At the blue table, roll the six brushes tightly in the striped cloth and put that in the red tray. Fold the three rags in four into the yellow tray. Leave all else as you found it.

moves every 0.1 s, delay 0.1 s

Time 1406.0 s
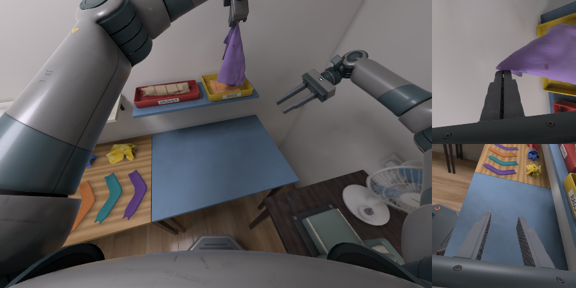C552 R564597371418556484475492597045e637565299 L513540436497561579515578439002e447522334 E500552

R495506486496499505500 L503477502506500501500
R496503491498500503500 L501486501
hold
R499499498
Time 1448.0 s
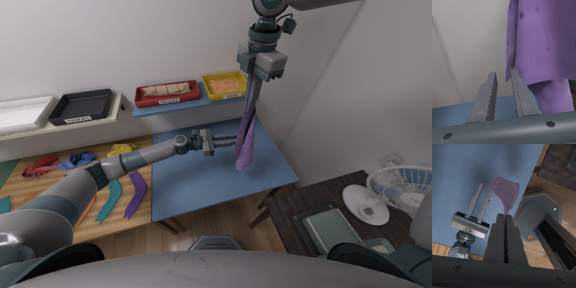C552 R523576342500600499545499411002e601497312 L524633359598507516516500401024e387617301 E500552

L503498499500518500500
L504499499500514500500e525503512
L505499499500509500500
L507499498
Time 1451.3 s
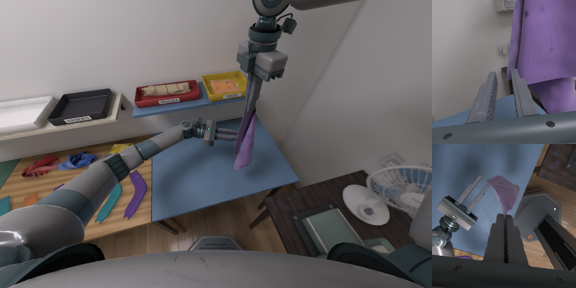C552 R523576342500600499545499411002e601497312 L528633362599507490490500401024e401617309 E500552

L500499496500500500495
L500500496
L500500496500500500487
L500499496
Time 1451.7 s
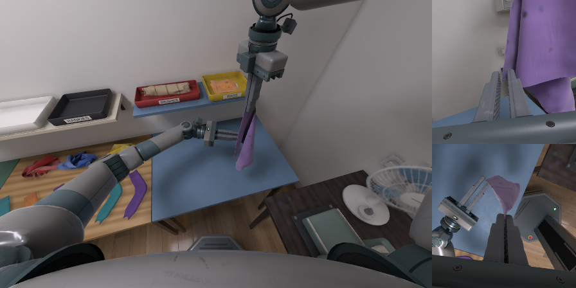C552 R523576342500600499545499411002e601497312 L528633361599507490490500401013e401618308 E500552

L500499496
hold
hold
hold
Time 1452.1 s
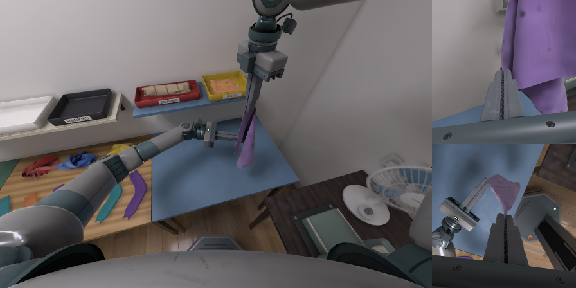C552 R523576342500600499545499411002e601497312 L528633360599507490490500401002e400618308 E500552

hold
hold
hold
hold
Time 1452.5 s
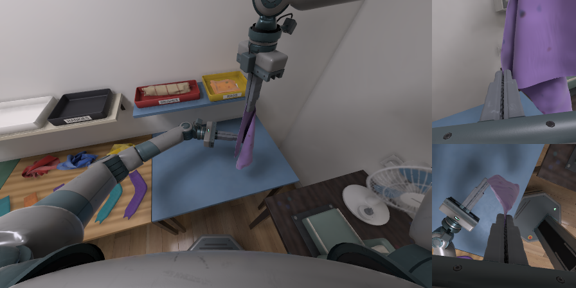C552 R523576342500600499545499411002e601497312 L528633360599507490490500401002e400618308 E500552

hold
hold
hold
hold
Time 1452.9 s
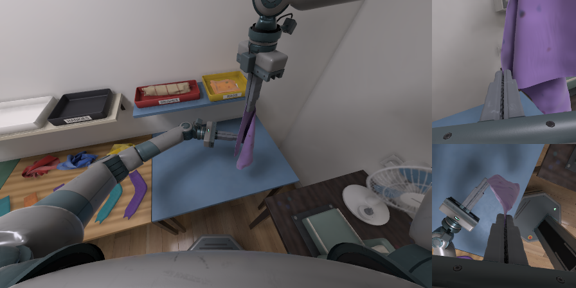C552 R523576342500600499545499411002e601497312 L528633360599507490490500401002e400618308 E500552

hold
hold
R505500498500496500500 L497497497500499504500
R510501497500491500500 L495496495501498508500
R515503496500486500500 L492495492501496512500e475469512
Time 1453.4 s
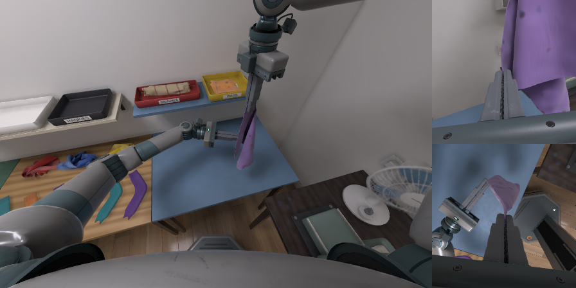C552 R524576342500600499548499412002e602497312 L528633360599509491491499400002e400617308 E500552

R518503496500483500500 L491494491501496514500
R520504496500481500500 L489494491501496516500
R521504495500479500500 L488494491501496517500
R520506494500479500500 L487494492501497517500
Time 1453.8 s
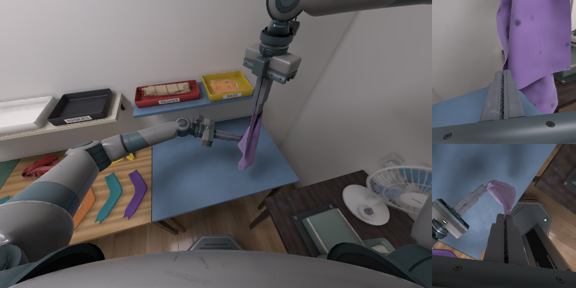C552 R531578341500600500565500424002e608500311 L524631357596527496496499400002e390604313 E500552

R519506494500479500500 L487494493501498518500
R518509494500479500500e517513495 L487494496501500518500e499431525
R518511493499479500500e516513496 L487494498500501519500
R518515492499479500500 L486495500500502520500
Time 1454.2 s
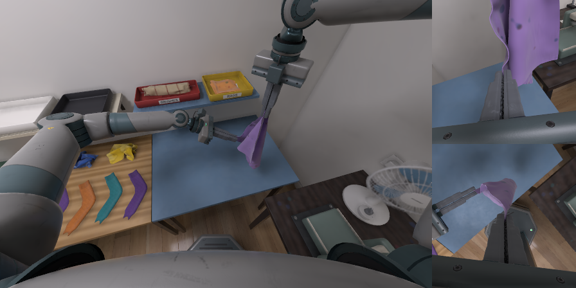C552 R538581340500600500583500444002e615505309 L520630355588547499499500400002e384581321 E500552

R517518491500479500500 L485495501500504521500
R516521490500480500500 L485495502501505521500
R514523490500480500500 L485495503501505521500
R511523490500482500500 L487496504501505520500
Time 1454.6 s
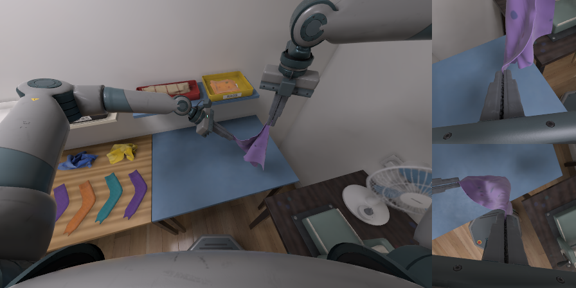C552 R544588337500600500595500468002e621511307 L514628356574567496494500400002e388559328 E500552

R508522491500483500500 L489497505502506519500
R505520491500485500500 L492498506503507518500e530471511
R502519491500486500500 L495498507503508517500e534474511
R499518491500487500500 L498499508503509517500
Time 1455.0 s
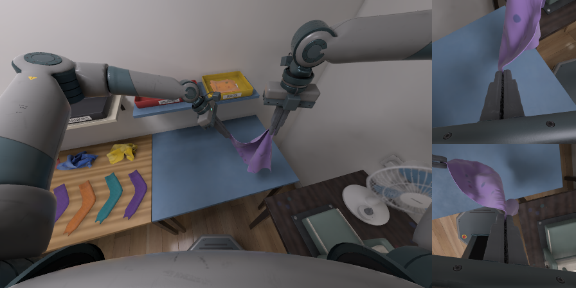C552 R547596334500600500599500488002e626518306 L510628359555583493487500401002e397546332 E500552

R498519491500487500500 L500499509504511516500
R497519492500488500500e498509506 L502499510504512516500
R496518492500488500500 L503499511505513516500
R495517491500489500500 L504499511505515515500
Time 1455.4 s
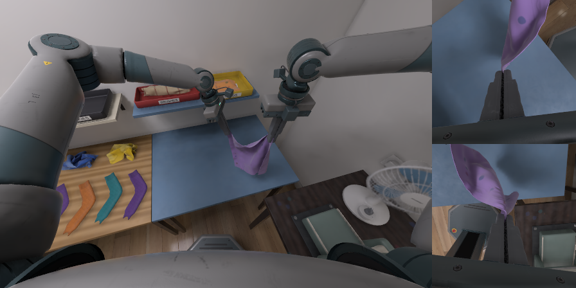C552 R546603331500600500600500504002e626522307 L511627363536593490473500404002e410538335 E500552

R494517491500490500500 L505499511505516514500
R494517492500492500500 L505499512505516512500
R494517493500493500500 L505498512505516511500
R494516493500495500500 L504499511505516509500e537497502
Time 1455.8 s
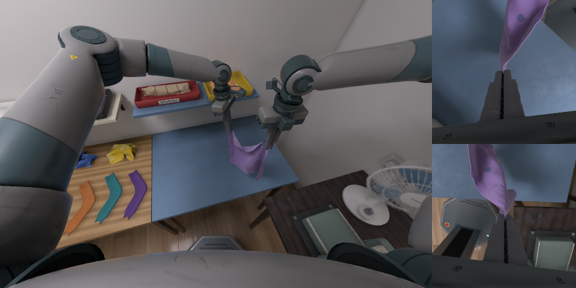C552 R544610329500600499599500516002e625525310 L513628367518598490454499411002e426535337 E500552

R493515493500496501500 L504499510506516508500e530497500
R493513493 L504499510506516506500e525500500
R492513494 L504500509506516505500e521503500
R491513494 L504500509506518504500e519503500
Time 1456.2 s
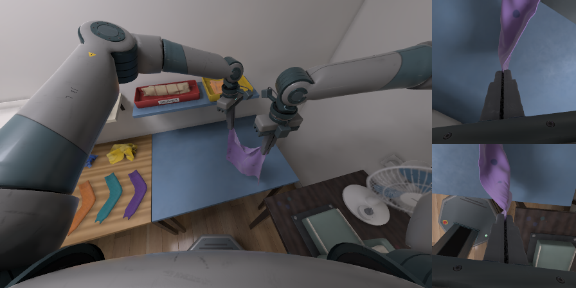C552 R543616327499600499598501520002e623528312 L515627372507600494437500422002e437534338 E500552

R490514494 L504500510506519504500
R489514494 L504500510507520504500
R489514493 L504500509507520504500
R489513494 L504501508507520504500
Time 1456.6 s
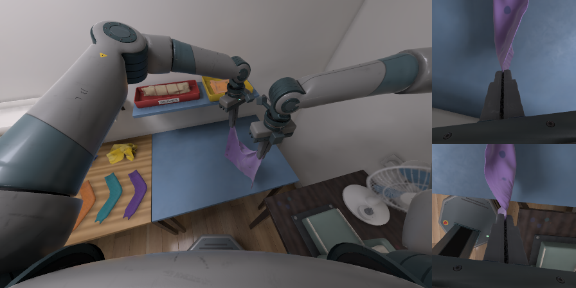C552 R539621325499600499598501520002e620531315 L517628375501600501421501439002e443534337 E500552

R489512494 L504500508507519503500
R489511494 L503500508506518503500e511500499
R489510494 L503500508506518503500
R490509495e488504508 L503500507506516503500
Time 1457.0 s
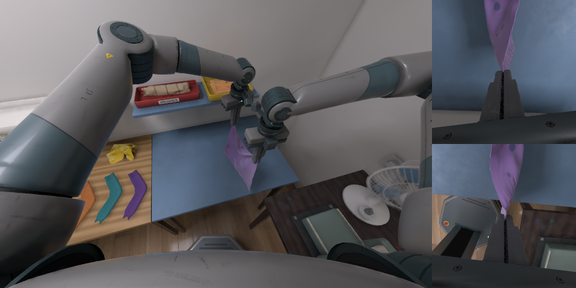C552 R536626323500600499598501520002e617534318 L518628379498600509408501460002e446534337 E500552

R491508495 L503500506505514503500
R492507496 L502499505504512502500
R494505496 L501499503503510502500
R496503498
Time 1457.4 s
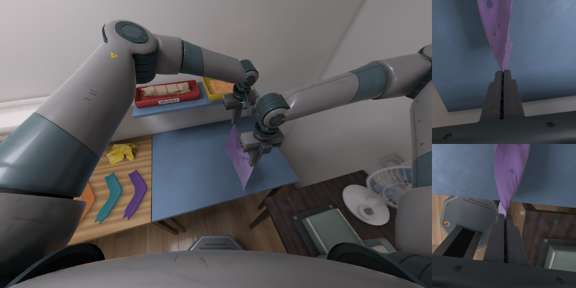C552 R533629322500600499598501520002e613535321 L520629381496599515403500477002e449533337 E500552

hold
L499499499
hold
hold
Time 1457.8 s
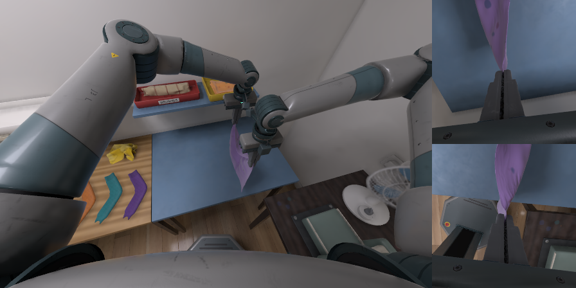C552 R532630322499600499598501520002e612536321 L520629382496599516402499480002e449533337 E500552

hold
hold
R497499498 L498499498
hold
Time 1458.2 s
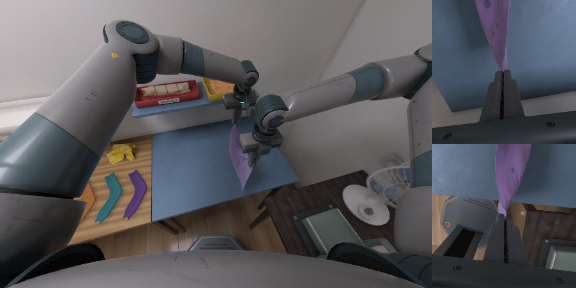C552 R532630322499600499598501520002e613536321 L520629382496599516402499480002e449533337 E500552

hold
R498499499 L498499499
hold
hold
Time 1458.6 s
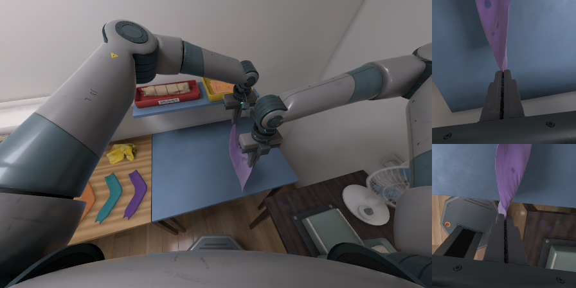C552 R532630322499600499598501520002e612536322 L520629382496599516402499480002e449533337 E500552

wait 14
R499500498 L498499501501499500500
R499502497 L497500503502498500500
R499504497 L497501505503497499500
R498506496 L497502506503496499500
